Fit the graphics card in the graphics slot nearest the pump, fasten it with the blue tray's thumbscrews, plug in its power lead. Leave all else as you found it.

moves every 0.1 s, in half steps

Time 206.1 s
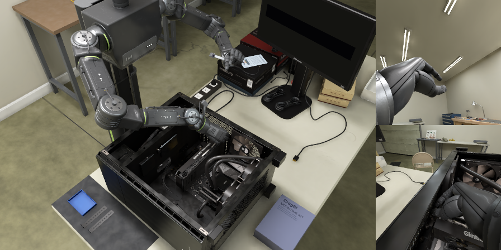C547 R533750472539579548575503434000t512531605i514548606m505537559r492534553l482533548e431687445 L535685502472500404464593511007t513474605i513447606m505463562r492466555l482467550e528711618

R498508502
R498506502
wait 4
R498500500
hold
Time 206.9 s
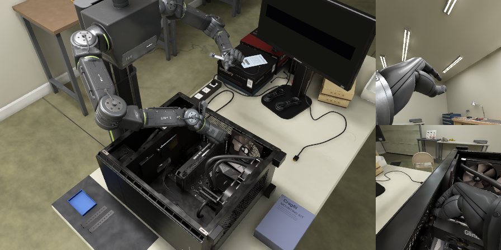C547 R533750472539579548575503434000t513531605i514548606m505537559r492534553l482533548e431688445 L535685502472500404464593511007t513474605i513447606m505463562r492466555l482467550e528711618

R498498500
R496496499
hold
R496494497
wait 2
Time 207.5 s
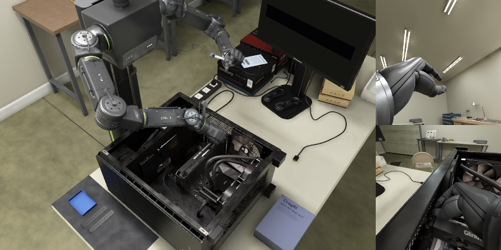C547 R533750472539579548575503434000t512530605i514548606m505537559r492534553l482533548e431687445 L535685502472500404464593511007t513474605i513447606m505463562r492466555l482467550e528711618

hold
Rt502505499
Ri500497499
hold
Rt501502499i500499499
Rt499500500i501500500
Rt500499500i500501500
Rt500498500i500502500
Rt500498500i499503500
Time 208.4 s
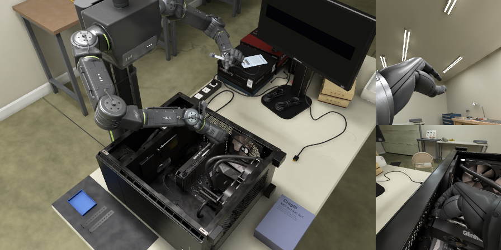C547 R533750471539579548575503434001t512529605i514548605m505537559r492534553l482533548e431687444 L535685502472500404464593511007t513474605i513447606m505463562r492466555l482467550e528711618

Rt501497500i500504500
Rt501496500
Rt501495500
Rt500494500i499504501
hold
Rt500493501i499505501
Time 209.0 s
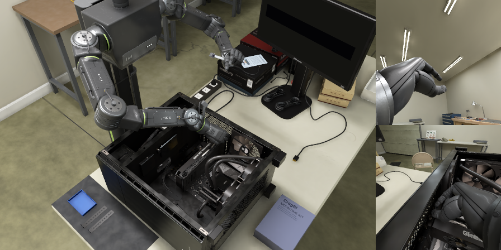C547 R533750471539579548575503434002t512528604i514550605m505537559r492534553l482533548e431687444 L535685502472500404464593511007t513474605i513447606m505463562r492466555l482467550e528711618

R496500499
R493500496t501493502i499506502
R487498491t501492502
R484498489
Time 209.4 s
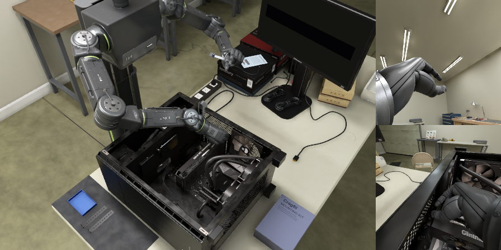C547 R532749471539579548575503434006t512526604i514551606m505537559r492534553l482533548e430687444 L535685502472500404464593511007t513474605i513447606m505463562r492466555l482467550e528711618

R484498489498500502500i499505501
R485498493493500503500t501499500i500499499m500500501r500500501
R484498497487500505500t500504499i500497499l500500501
R485500501484500507500t500505499m500500502r500500502
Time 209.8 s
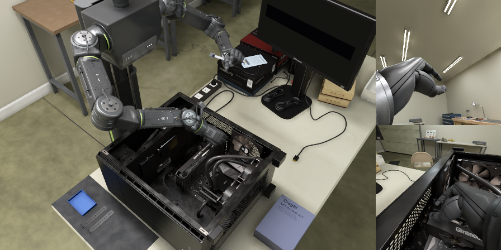C547 R530749469538581545575502434011t513522605i513553606m505537560r492534553l482533548e429686443 L535685502472500404464593511007t513474605i513447606m505463562r492466555l482467550e528711618

R489500504486500507500l500500501
R493500505489500504500l500500501
R495498503t500501500m500500501l500500501
Rt500501500r500499501
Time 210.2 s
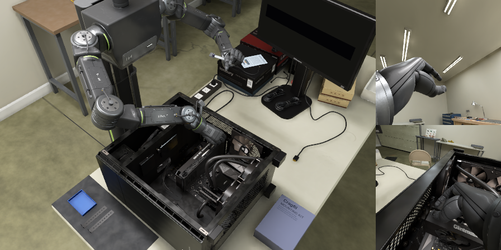C547 R528750469536585540575500433006t513526605i513552606m506537562r492534555l482533549e429686443 L535685502472500404464593511007t513474605i513447606m505463562r492466555l482467550e528711618

hold
hold
Rt503502500i500503500m500500501
Rt523512497i499522500m499502515r500500504l500500501
Rt538526487i503546493m497522538r499506526l500499511
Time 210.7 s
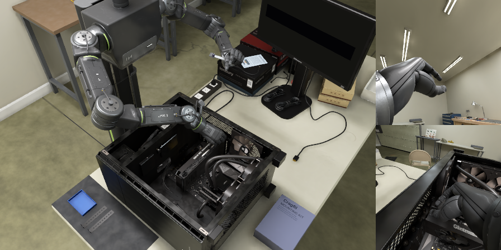C547 R528750469536585539575500434006t520529605i513559606m505536567r492533557l482533550e429685443 L535685502472500404464593511007t513474605i513447606m505463562r492466555l482467550e528711618

Rt537539474i506555482m496566536r495540544l493518534
Rt516545465i508542478m499588505r495577528l484555531
Rt503536467i504533479r496576500l482564510
Rt490521480i506530481r495548484l491546490
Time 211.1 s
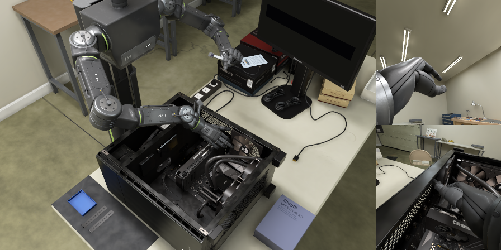C547 R527750470535585540575500434015t555578569i515591601m503622593r487602597l468580587e429686443 L534685502472500404465593511007t513474605i513447606m505463562r492466555l482467550e528711618

Rt492508495i503519490m501505495r499515489l498517490
Rt498496503i502507499m500482512r499496503l501504497
R510496490500500500500t495484508i499483507m500439515r501462515l503483509
Rt485472509i500458505m501417486r504427498l509452507
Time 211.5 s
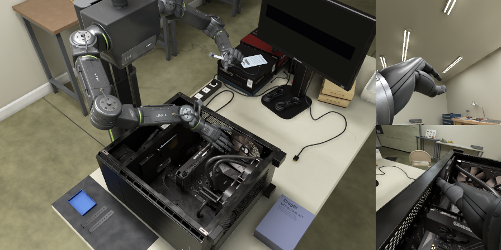C547 R528750470536584540575499433003t549578570i514587604m503601603r486603596l467593580e429686443 L535685502472500404464593511007t513474605i513447606m505463562r492466555l482467550e528711618

Rt474465501i500458501m502436462r506430466l513439481
Rt476469496i501468497m502473463r505461455l510457465
Rt485480495i501485497l507485472
Rt493492496i500495499m500499494
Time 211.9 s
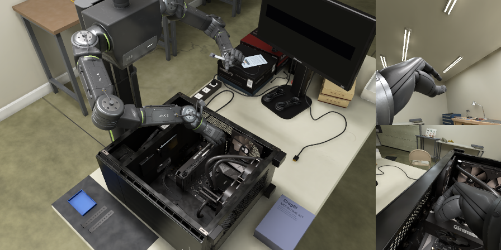C547 R529750469535585540575500434000t522541570i514544606m505537565r492534558l480532555e429685443 L535685502472500404464593511007t513474605i513447606m505463562r492466555l482467550e528711619

Rt496498498i500497499l501500495
R509500498t498499499
R526500491t499498499e529492510
R535498497t499498500e534490513
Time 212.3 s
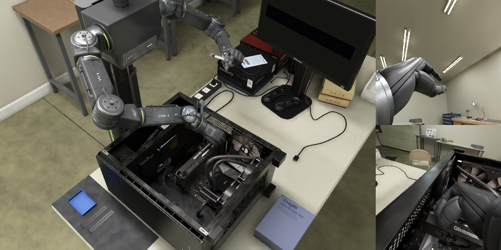C547 R530750469535585540575500434000t519538568i514541605m505537563r492534556l481532550e430685444 L535685502472500404464593511007t513474605i513447606m505463562r492466555l482467550e528711618

R529498510t499499500e536498515
R511498525e518504510
R493498527
R481500525i500499500
